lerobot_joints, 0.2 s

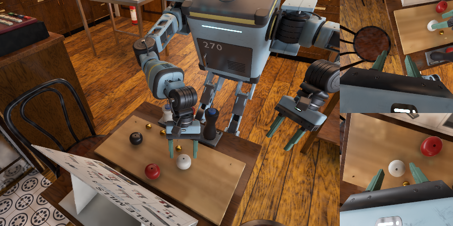R joints 107 0 -89 64 68 -70 36, 616 75 831, 30 17 -94, 50 -87 0, 70. L joints 119 77 -89 121 -98 64 -160, 503 337 946, 43 -21 -88, -43 -90 0, 50. Torso joints 387. Base. Camera 1007 301 1430, -61 -43 -66, -54 84 -5
{"right_j1.pos": 107.1, "right_j2.pos": 0.0, "right_j3.pos": -89.0, "right_j4.pos": 63.7, "right_j5.pos": 67.7, "right_j6.pos": -69.6, "right_j7.pos": 36.4, "right_grip.pos": 64, "left_j1.pos": 118.7, "left_j2.pos": 77.3, "left_j3.pos": -88.5, "left_j4.pos": 120.8, "left_j5.pos": -98.4, "left_j6.pos": 64.3, "left_j7.pos": -160.2, "left_grip.pos": 46, "t1.pos": 387.4, "forward.pos": 0.0, "left.pos": 0.0, "turn_left.pos": 0.0}

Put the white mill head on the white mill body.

{"right_j1.pos": 106.2, "right_j2.pos": -0.2, "right_j3.pos": -89.2, "right_j4.pos": 63.0, "right_j5.pos": 67.1, "right_j6.pos": -68.9, "right_j7.pos": 36.3, "right_grip.pos": 64, "left_j1.pos": 118.7, "left_j2.pos": 77.2, "left_j3.pos": -88.5, "left_j4.pos": 120.8, "left_j5.pos": -98.4, "left_j6.pos": 64.3, "left_j7.pos": -160.2, "left_grip.pos": 46, "t1.pos": 387.4, "forward.pos": 0.2, "left.pos": 0.2, "turn_left.pos": 0.0}
